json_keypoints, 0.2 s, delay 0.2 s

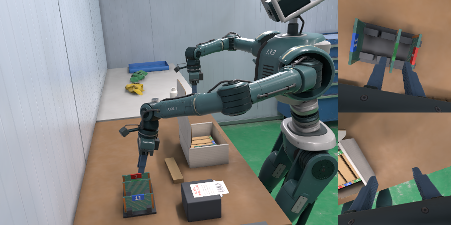R 401 -296 199, 0 1 -100, 0 -100 -1, 64. L 609 273 119, 25 5 -97, 19 -98 -1, 30. Base. Camera 431 1281 687, 6 -94 -34, -100 -4 -6
{"right": {"points": [400.3, -297.7, 318.9, 400.9, -254.3, 199.4, 400.9, -337.9, 198.3]}, "left": {"points": [578.3, 266.8, 235.2, 613.3, 248.7, 119.1, 603.9, 298.0, 119.4]}, "base": [0.0, 0.0, 0.000]}

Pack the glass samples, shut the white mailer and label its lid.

{"right": {"points": [400.6, -297.7, 317.7, 401.0, -254.3, 198.3, 401.0, -337.9, 197.2]}, "left": {"points": [601.7, 271.6, 179.7, 636.8, 253.6, 63.6, 627.3, 302.9, 64.0]}, "base": [-0.1, 0.0, 0.000]}
